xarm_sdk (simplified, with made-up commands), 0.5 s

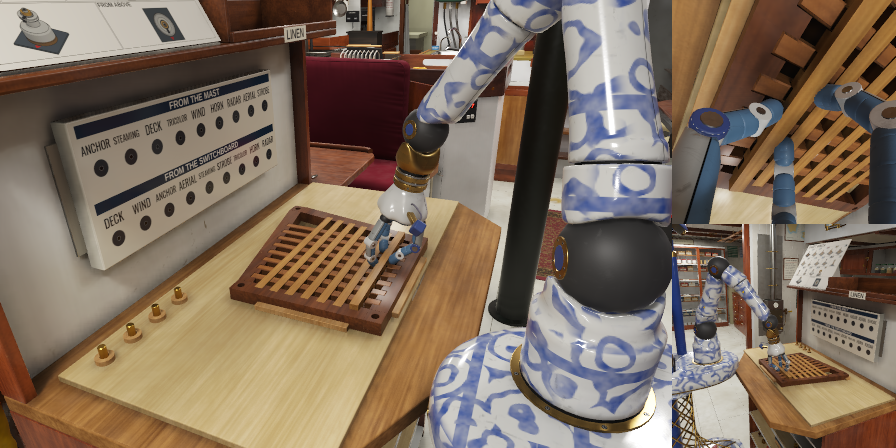R 377 -232 48, 22 3 -97, 97 1 22, 34, tips 0 -9 145, 29 18 146, -28 16 146. Base. Camera 153 517 487, 36 -83 -43, -92 -39 -2
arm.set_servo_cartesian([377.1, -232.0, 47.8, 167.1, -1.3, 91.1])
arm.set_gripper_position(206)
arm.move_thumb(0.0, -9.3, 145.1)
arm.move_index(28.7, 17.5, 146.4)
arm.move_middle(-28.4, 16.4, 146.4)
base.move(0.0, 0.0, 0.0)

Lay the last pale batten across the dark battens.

arm.set_servo_cartesian([377.6, -232.1, 47.8, 167.0, -1.3, 91.1])
arm.set_gripper_position(276)
arm.move_thumb(0.0, -14.9, 145.7)
arm.move_index(32.9, 19.7, 146.4)
arm.move_middle(-32.8, 18.6, 146.4)
base.move(0.0, -0.1, 0.0)
